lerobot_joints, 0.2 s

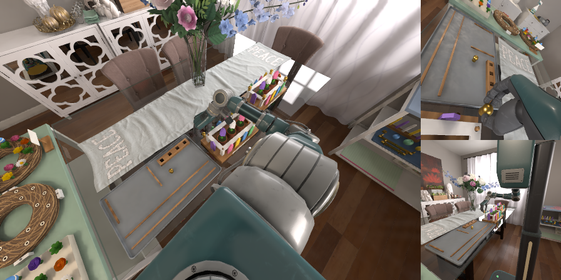R joints -9 49 6 103 82 -75 -62, 394 -307 141, -1 0 -100, 41 91 0, 17, tips 15 30 124, 24 62 125, 7 62 126, -10 43 56, -22 41 51. Torso joints 811. Base. Head -46 60. Camera 98 -53 755, 34 -35 -87, -72 -69 0
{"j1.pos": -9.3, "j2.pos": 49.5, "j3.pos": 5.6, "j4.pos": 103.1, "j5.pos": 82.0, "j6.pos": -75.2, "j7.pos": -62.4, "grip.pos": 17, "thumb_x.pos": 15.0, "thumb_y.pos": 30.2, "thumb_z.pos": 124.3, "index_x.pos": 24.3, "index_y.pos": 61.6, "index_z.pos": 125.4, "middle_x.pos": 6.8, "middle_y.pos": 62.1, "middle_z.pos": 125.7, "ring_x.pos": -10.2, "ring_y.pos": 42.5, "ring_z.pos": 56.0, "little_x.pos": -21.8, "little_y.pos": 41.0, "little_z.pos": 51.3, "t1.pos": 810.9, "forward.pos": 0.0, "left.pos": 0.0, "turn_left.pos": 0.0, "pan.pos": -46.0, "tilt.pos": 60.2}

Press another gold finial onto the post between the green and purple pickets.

{"j1.pos": -10.0, "j2.pos": 50.9, "j3.pos": 7.8, "j4.pos": 100.2, "j5.pos": 84.8, "j6.pos": -76.5, "j7.pos": -66.2, "grip.pos": 2, "thumb_x.pos": 15.9, "thumb_y.pos": 43.1, "thumb_z.pos": 120.4, "index_x.pos": 23.2, "index_y.pos": 55.9, "index_z.pos": 123.6, "middle_x.pos": 5.7, "middle_y.pos": 55.5, "middle_z.pos": 123.6, "ring_x.pos": -10.6, "ring_y.pos": 42.2, "ring_z.pos": 56.0, "little_x.pos": -21.4, "little_y.pos": 41.1, "little_z.pos": 51.1, "t1.pos": 810.9, "forward.pos": 0.1, "left.pos": 0.0, "turn_left.pos": 0.0, "pan.pos": -46.0, "tilt.pos": 60.2}
